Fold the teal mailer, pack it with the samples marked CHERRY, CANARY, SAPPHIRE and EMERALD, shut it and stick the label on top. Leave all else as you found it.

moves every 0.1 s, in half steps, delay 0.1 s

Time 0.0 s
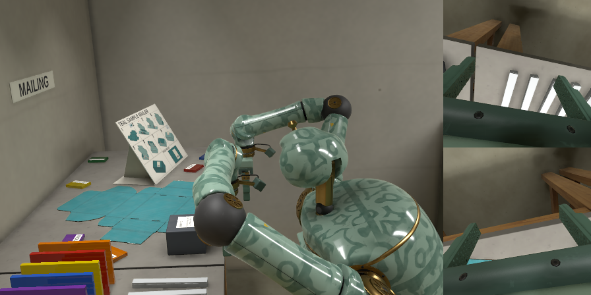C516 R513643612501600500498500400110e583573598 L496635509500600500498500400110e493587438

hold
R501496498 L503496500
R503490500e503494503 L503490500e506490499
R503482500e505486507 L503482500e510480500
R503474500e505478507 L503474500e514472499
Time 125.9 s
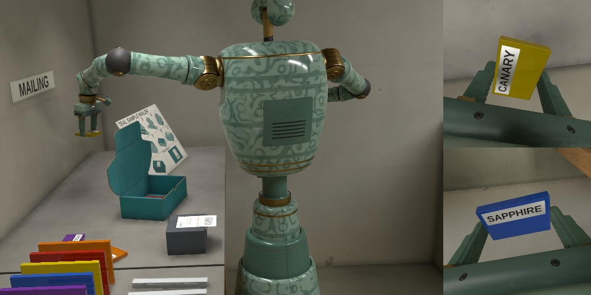C516 R580651797497597526401500487086e648582757 L360606707486599506461500408058e412533650

B487503534
B482504546
B478505556
B475506564
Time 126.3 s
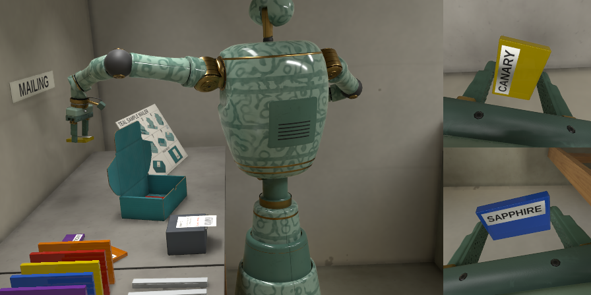C516 R564651792493597525404500473086e637582763 L358606673485599504474500403058e418533624

B473506570
B472506572
B472506573
B473506570
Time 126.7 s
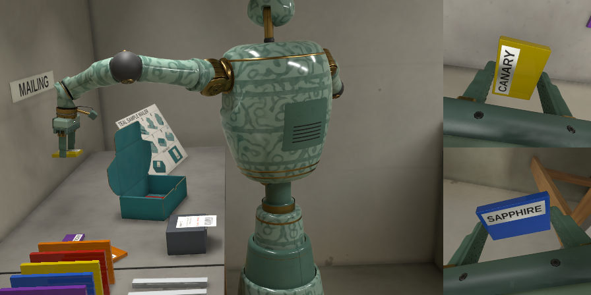C516 R542651783489597523411500455086e622582768 L363606627485599501493500400058e429533595

B475506563
B479505555
B483504544
B487503533
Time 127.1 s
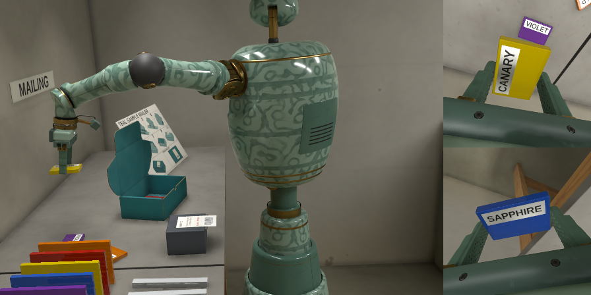C516 R522650769484597521421500438086e601582770 L378606580485599498513500401058e452533558

B493502519
B497501509
B497503510
B494507522
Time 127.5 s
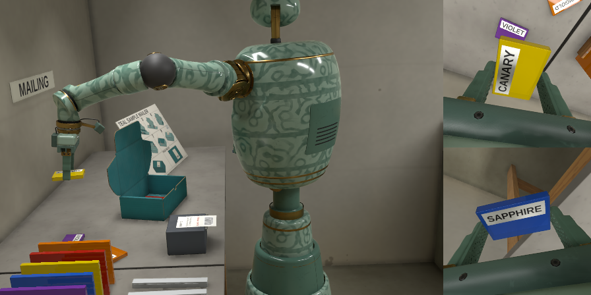C516 R518651766483597519424500435086e596582770 L383606571485599497517500402058e457533551

B490511537
B486515550
B483517560
B481519567
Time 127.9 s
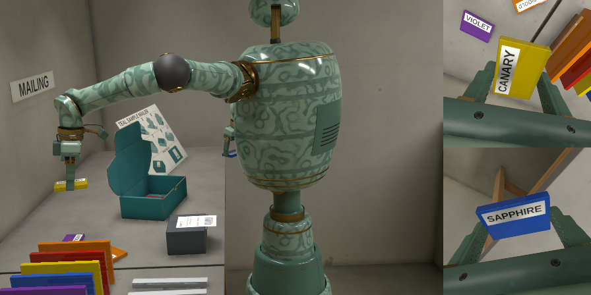C516 R501651751481597517434500425086e579582767 L395606539485599495531500405058e472533530

B479520571
B479521573
B480520572
B481519568
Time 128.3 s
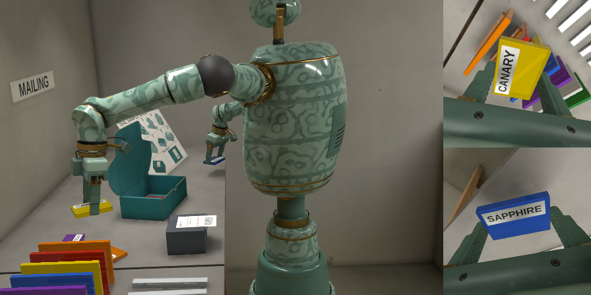C516 R483650728478597513450500413086e559582760 L420606499486599493549500413058e493533509

B482517561
B485515551
B489512540
B493508527
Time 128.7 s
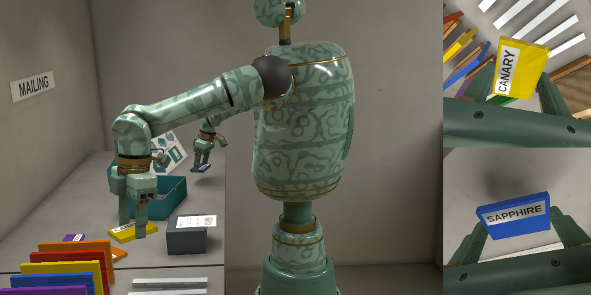C516 R471650705476597509466500406086e539582749 L449606468488599490564500423058e521533490

B497503513
hold
hold
hold
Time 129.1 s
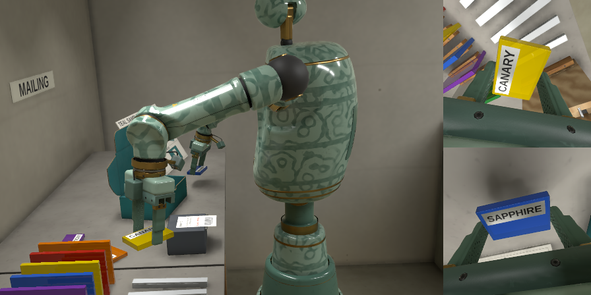C516 R469651700475597508470500405086e533582745 L455606463488599490566500425058e529533486

hold
hold
hold
hold
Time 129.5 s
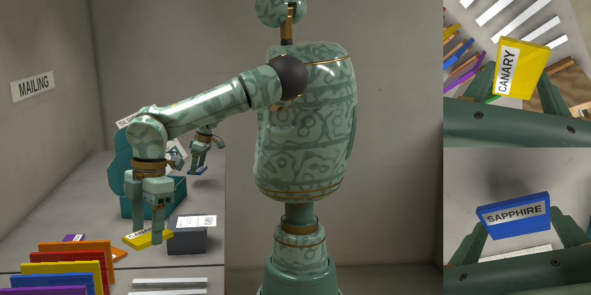C516 R469651700475597508469500405086e533582745 L455606463488599490566500425058e529533486

hold
hold
R485474464 L491506545500510500500
R468450429500498500500 L481514588500522500500
R457444415 L476518605500526500500
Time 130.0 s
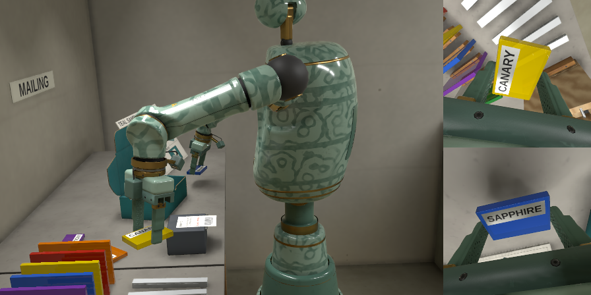C516 R468649697475597508469500405086e531582744 L455607467488599490564500423058e529533486

R456450412500498500500 L476518605502526501500
R453460409 L477516603502526501500
R450470407499498502500 L478516604501526498500
R447482407499496502500 L477518606501526498500
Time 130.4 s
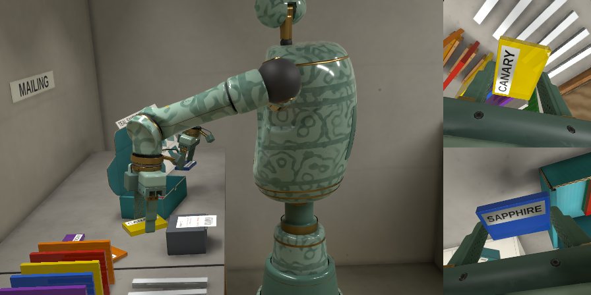C516 R456637675476597508471500404086e510582728 L449612493486599493546500411058e523537486

R445488407 L476518605502526501500
R445490407500498500500 L477516603502526501500
R446492408 L478516604502526501500
R449510414499496502500 L478516604500526500500
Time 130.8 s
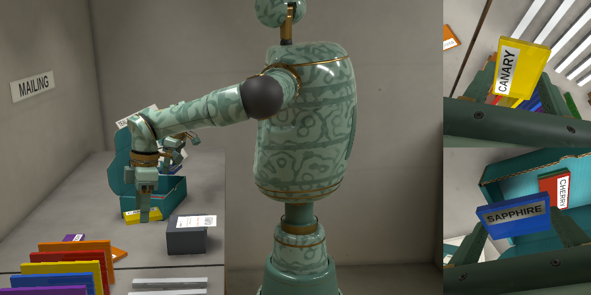C516 R445635657476597507472500404086e499581713 L444615513485599495529500404058e516544486

R456526425 L478516604500526500500
R475520455 L476516605502526501500
R493506486 L477516606502526501500e435558537
L479516607500526500500
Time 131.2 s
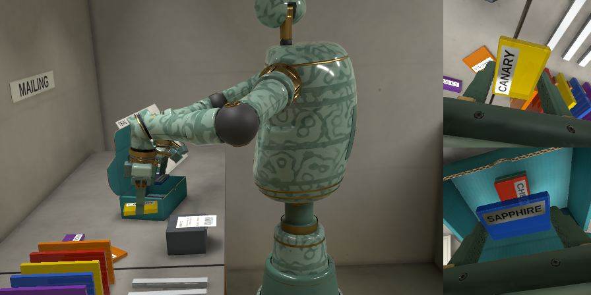C516 R436639642476597507474500403086e493582696 L439620536485599499510500401058e503558491

L478514604500526500500
L477518603502526501500
R500498500 L478518601502526501500
L480516606502526501500
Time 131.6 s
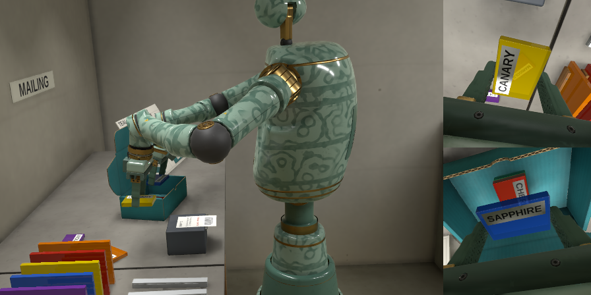C516 R436639642475597506474500403086e493582696 L433624559485599502490500400058e488570503

L481514598499524502500
L489508561499514502500
hold
hold
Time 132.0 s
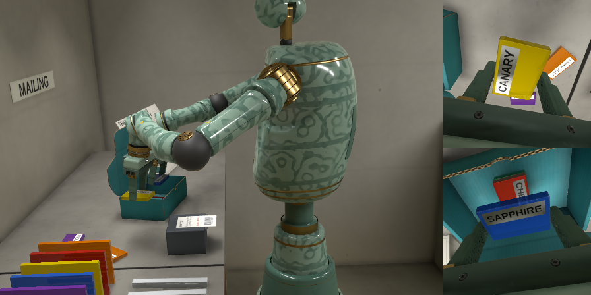C516 R436639642475597506474500403086e493582696 L429627578485599503474499403058e477578517

hold
hold
hold
R502500501
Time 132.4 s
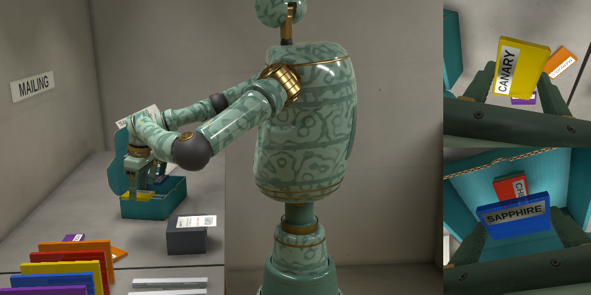C516 R436639642475597506474500403086e493582696 L429627578485599504474500403058e478578516

R502500501
hold
hold
R491530505
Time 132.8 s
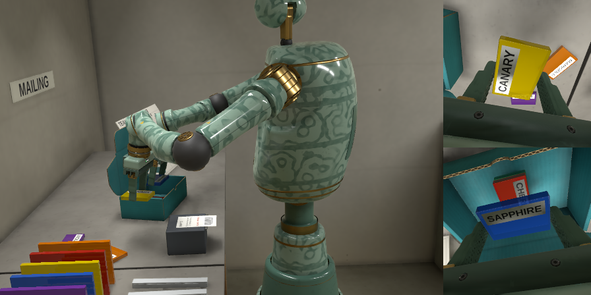C516 R436639642475597506474500403086e493582697 L429627578485599504474500403058e478578516

R482562509
R482566506
R485556506
R492542504
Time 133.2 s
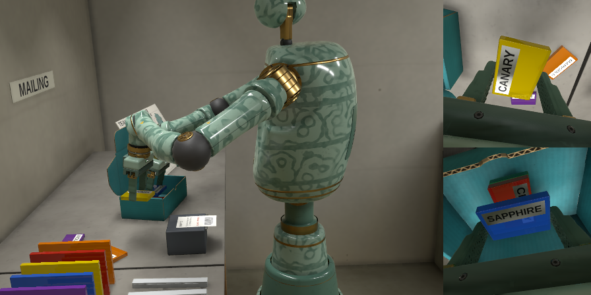C516 R433651643476597506474500403086e495587693 L429627578485599504474500403058e478578516

R500530503502500501515
R502514501
hold
hold
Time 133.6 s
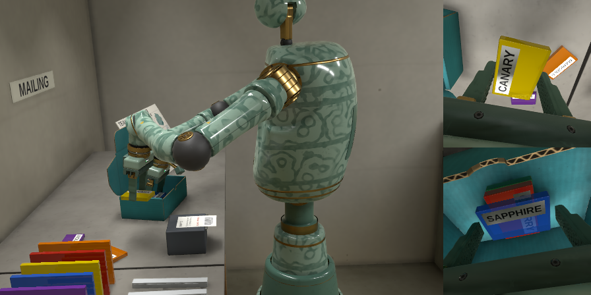C516 R432657644475597507474500403101e496589691 L429627578485599504474500403058e478578516

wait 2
R506470499500496500500 L503500544
R511438499499490502500 L507504586
R514418509497470503500 L508506606
R519410521496448505500e503464578 L510504604
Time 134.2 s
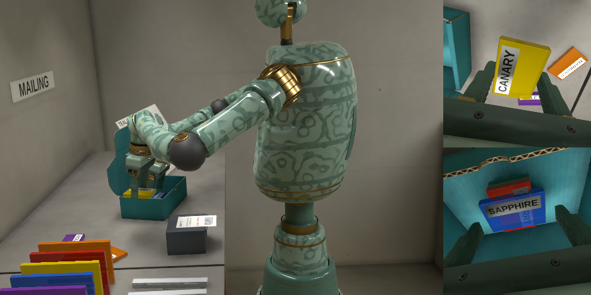C516 R433650643474596506478500403101e495587694 L430628587485599504474500403058e474579523

R526410540498438506500 L509504601
R531416557498438506460 L509504601
R532424568496438505460 L509506601
R530428574496436505460 L509504601e486514589
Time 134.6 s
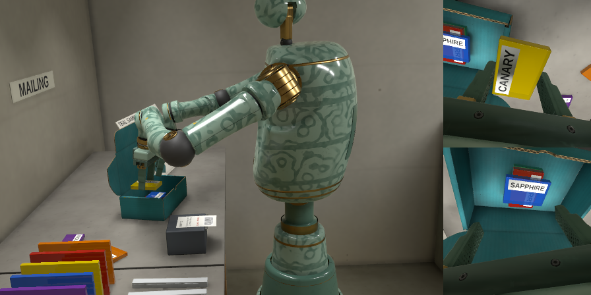C516 R438631651470595491519497402087e499580714 L431630610486599504475500403058e466582541

R527428574498436506480 L511504600
R522426573498438506500 L509508599
R511424571496438505500 L507524589
R498426571496436505500 L507538573
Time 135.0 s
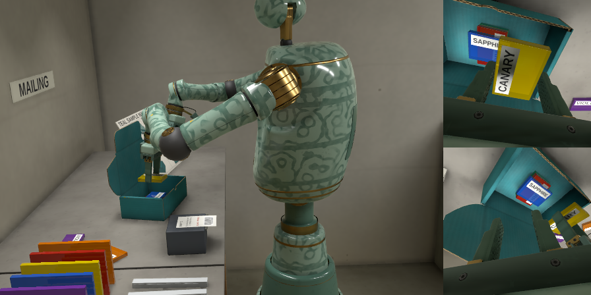C516 R444614670475593473567497426040e510572734 L433632635486599503475500403058e464584567

R472442571498436506500 L504526542
R448464572498440506500 L501508511
R431494565498452506500
R427518554499466504500
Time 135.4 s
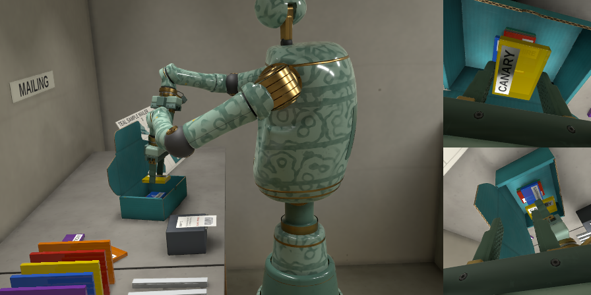C516 R438604684485591462591498459040e510568735 L434637642485599504474500403058e466586572

R453518531500482503500
R485506511
R502500501502500501500
hold
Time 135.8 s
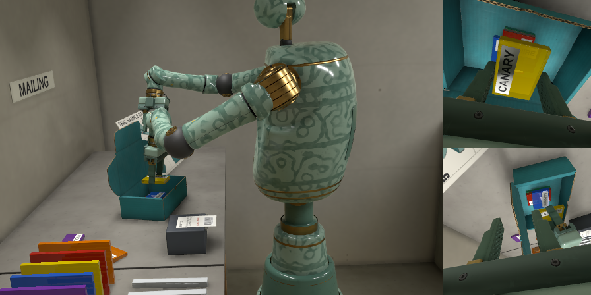C516 R427606691490591459597499475040e503567728 L434637642485599504474500403058e466586572

L499504502
L488526505
L481548510
L482552509
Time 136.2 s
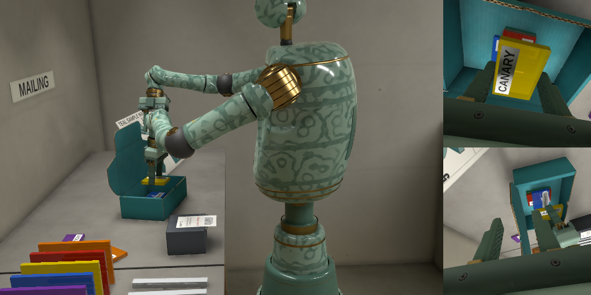C516 R428606691489591459597500474040e503567728 L433640643486599504474500403058e466587573

L486544507
L493534502
L499524502502500501515
L500512500
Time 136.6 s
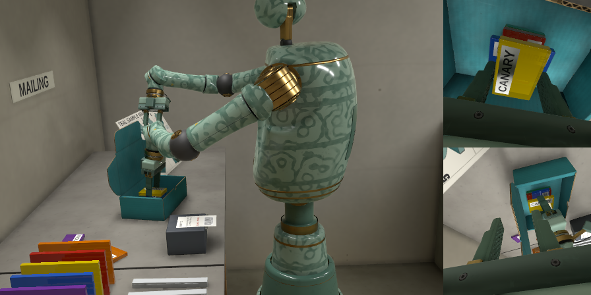C516 R428607691489591459597500474040e503567728 L429650644485599504474500403058e469590578

hold
hold
hold
hold
L504470498500502500500
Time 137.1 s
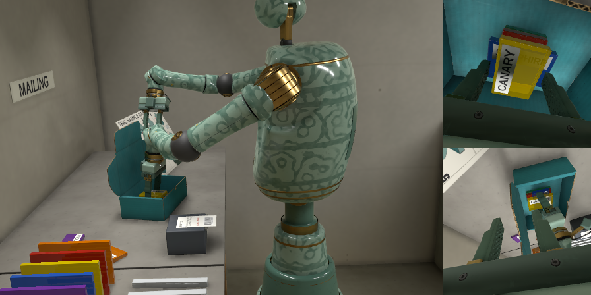C516 R428607691489591459597500474040e503567728 L429652644485599504474500403073e470591578

L505438497503508503500
L502418486512528507500
L499414470519548511500
L495424444522556511500
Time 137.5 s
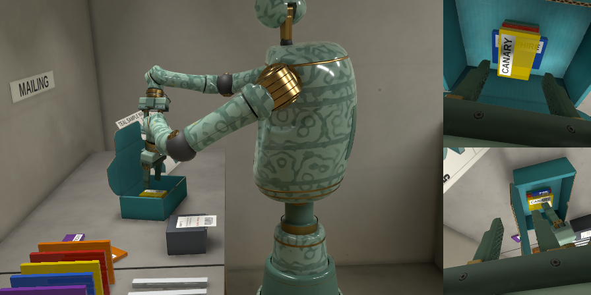C516 R428607691489591459597500474040e503567728 L430638642482598512460505408073e467588571

L491440423524558512467
L488450414524558512500
L486454410524558512500
L480458411524558512500
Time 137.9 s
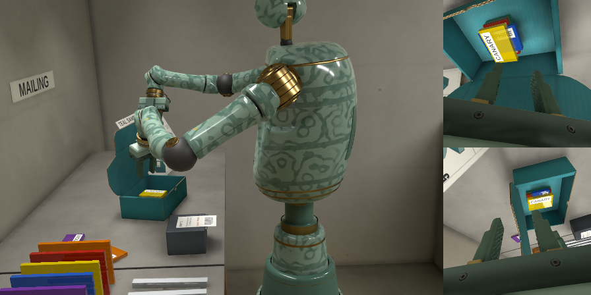C516 R428607691489591459597500474040e503567728 L428625626484592537425512435040e468587545

L475460411524558512500
L465460414524558512500
L454460420523558514500
L440458437523560514500
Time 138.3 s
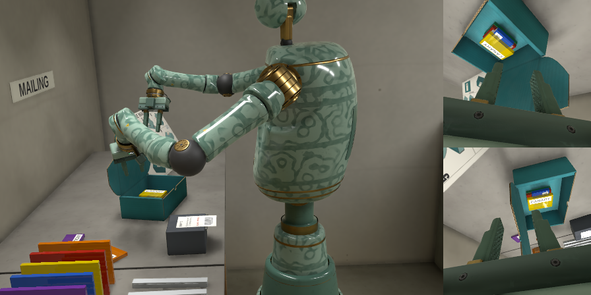C516 R428606691489591459597500474040e503567728 L421616606496582557404512476040e474584527

L430456460523556514500
L428456487519546511500
L432462506515536510500
L444468511511528509500
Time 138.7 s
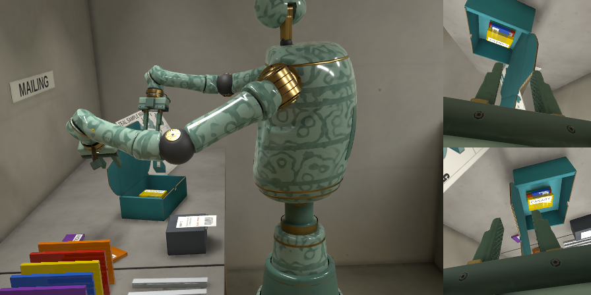C516 R428607691489591459597500474040e503567728 L404606599515572568402502518040e464576539

L472482508503516505500
hold
hold
hold
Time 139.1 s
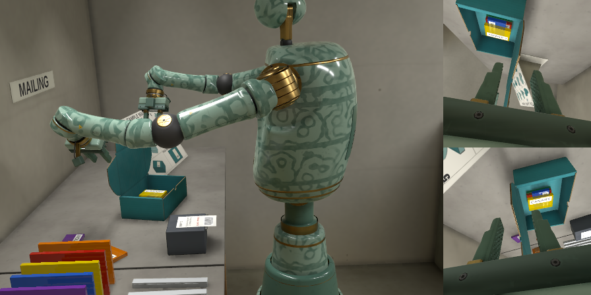C516 R428606691489591459597500474040e503567728 L400604600518571568403500525040e461571546

R498518493 L504524511
R494536485500500500493 L508546525500500500494
R493542481 L510554529
R494542479 L510552526
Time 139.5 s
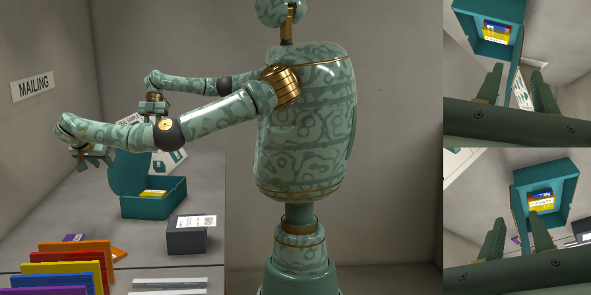C516 R427612689490591459597500474033e503569727 L401610604518571568403500525033e461574548

R497542479 L510552526
R497538482 L508548525
R496524489 L506528515
hold
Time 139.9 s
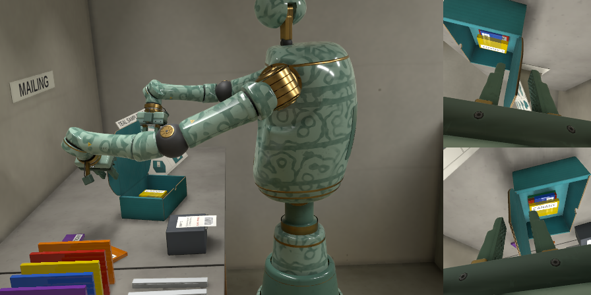C516 R426621685490591459597500474033e502575723 L403622609518571568403500526034e463580552

hold
R503498500500500500467 L501498498500500500466
hold
hold
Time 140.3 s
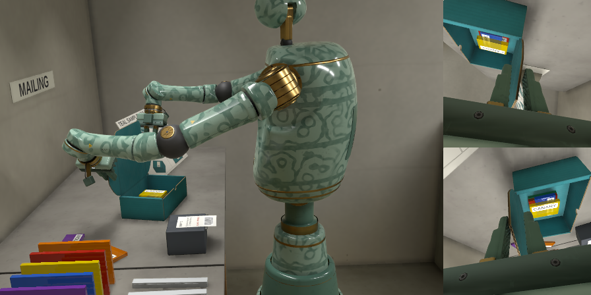C516 R426621685490591459597500474006e502575723 L403622609518571568403500525004e463580552

hold
hold
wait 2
R510498498499518502500 L510500498500480500500
R518500494499538502500 L520500498500460500500
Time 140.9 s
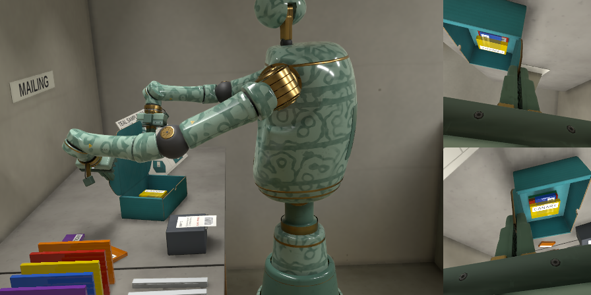C516 R426621685489591460596500472002e503575725 L403622609516571569403499523002e465582548

R520500491499544502500 L528500497500454500500
R519500490499546502500 L527502499501454498500
R517500488499546502500 L524502502501454498500
R519502487500546503500 L526502503503454500500
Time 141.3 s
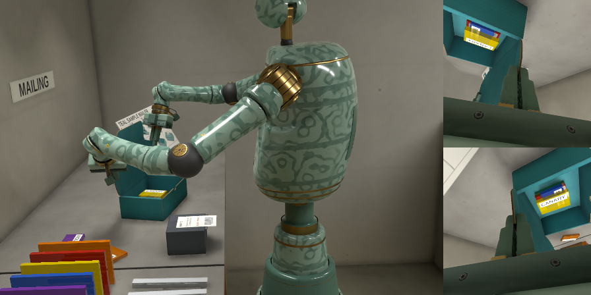C516 R430621683474590466581501442002e510577732 L408622609490571570401498488002e476591531

R517502486499546504500 L526504506502456501500
R517502486499544504500 L526504506502456501500
R516502484499544504500 L525506508503456503500
R514504483499546504500 L525506510503456503500
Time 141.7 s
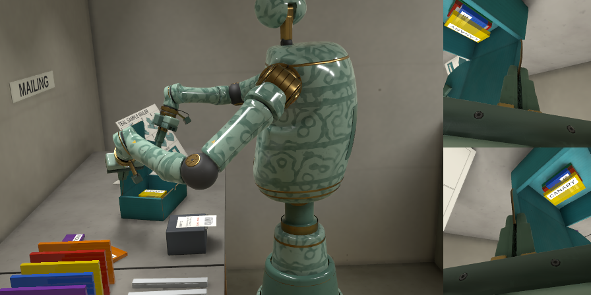C516 R433621680462589476560504420002e513578734 L412622609467569565409496459002e482593524

R514504483498546506500 L524506512505456504500
R511504483498544506500 L521506515505456504500e532550527
R510506482496544507500e494522479 L518506515506456505500
R510506482495544509500 L518508515508456506500
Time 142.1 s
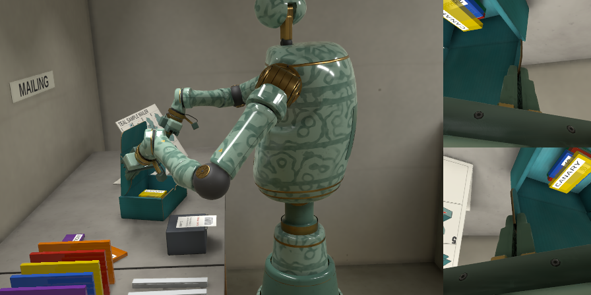C516 R436621677451587490529505404002e514581733 L418623612444565552428494431002e489601525

R510506482495544509500 L517506517508456506500
R508508481495544509500 L514506517508456506500
R507508480494542511500 L514508517509456508500
R508510481494540513500 L516508516511458509500
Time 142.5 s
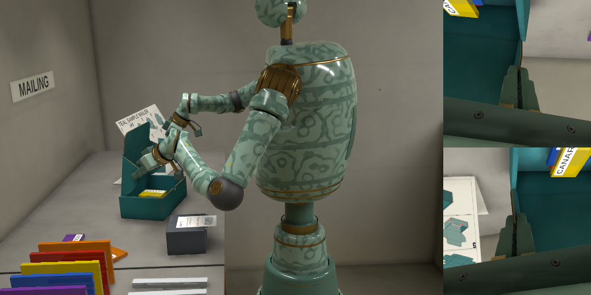C516 R438623673444582506494503400002e511586727 L421624615426558534456496410002e498614538

R513516485496532523500 L515514510513466519500
R519524487502520533500 L519522503513478529500
R525530492506506536500 L521528494509494536500e541508469
R525532498510496535500 L519528490506504536500e527498455
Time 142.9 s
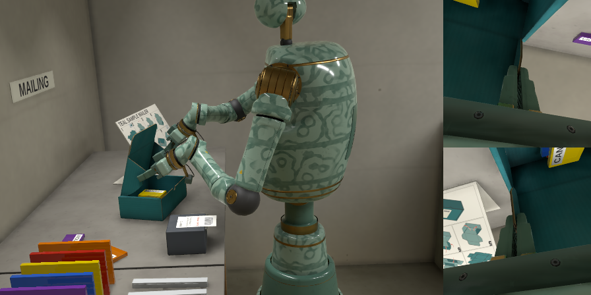C516 R441625669432571520471499404003e513594721 L425627618412542520479502402003e510622547

R516522500506496521500 L511518493502504523500
R507510501
hold
hold
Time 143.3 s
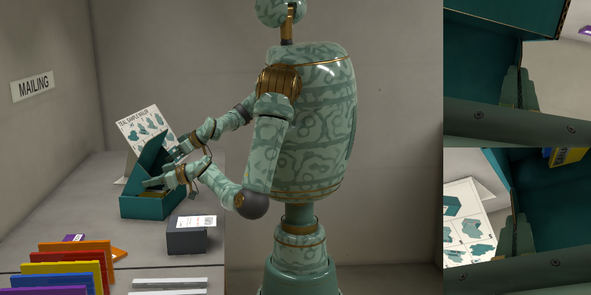C516 R444629668420557521474499404002e518598722 L428631617406525523476501403002e513621540

R500500500500500500500
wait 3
R502500501500500500528
hold
hold
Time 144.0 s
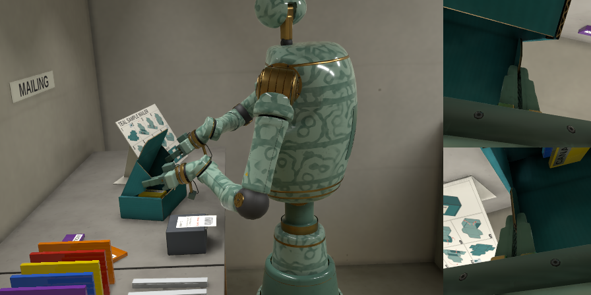C516 R444629668421557522474500404027e518598722 L428631617406526523476501403002e513621540

hold
R501498498 L501502498500500500500
R519486495498500499500
R545470490
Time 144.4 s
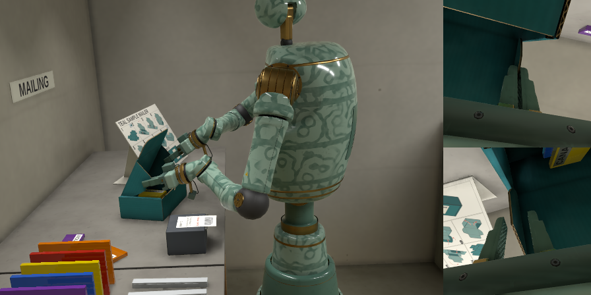C516 R445629668421557521474499404030e518598722 L428631617406526524476501403002e513621540

R556444486e512516495
R548418486e503514484
R532402480505488497500e487502484
R515394476511472493500e468480492
